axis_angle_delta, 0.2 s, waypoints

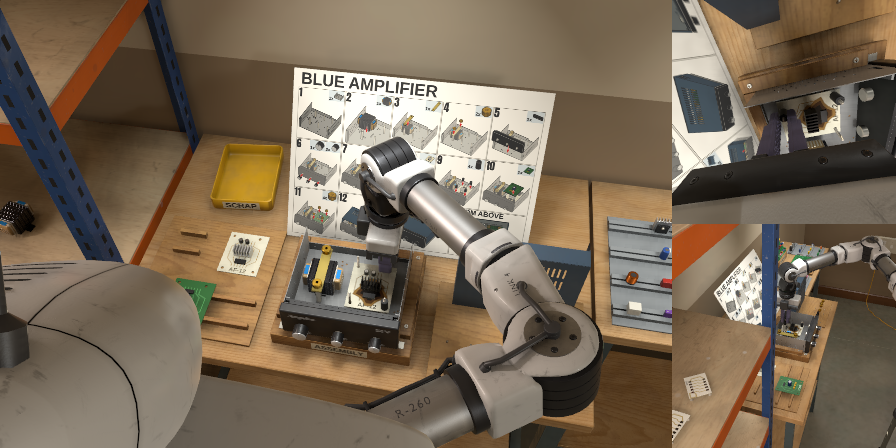R 719 -92 71, 0 1 -100, -100 0 0, 11. Base. Camera 75 -190 961, 61 17 -77, 21 -98 -4

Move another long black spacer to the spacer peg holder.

position: 0.0 0.0 2.0; gripper: 0.7
